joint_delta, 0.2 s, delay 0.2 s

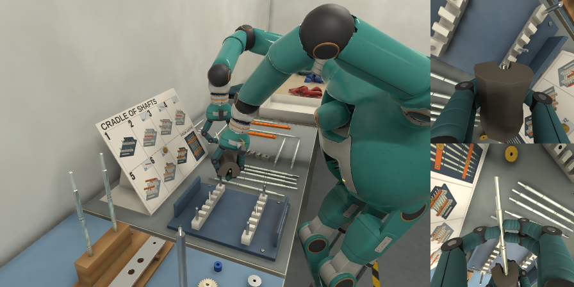R joints 115 55 -96 101 103 -70 -113, 487 -108 124, -1 4 -100, -100 2 1, 3, tips 0 -11 129, 12 8 130, -12 9 130. L joints 133 37 -122 105 -85 46 90, 494 43 95, 25 0 -97, 97 0 25, 7, tips 0 13 146, 12 -11 147, -12 -10 147. Torso joints 440. Base. Camera 633 771 554, -13 -89 -43, -99 14 1

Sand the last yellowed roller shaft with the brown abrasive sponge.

R485474512417582444429497t500515490i500487492m500483486 L522469482544356496663493t500496499i500502499m500502500
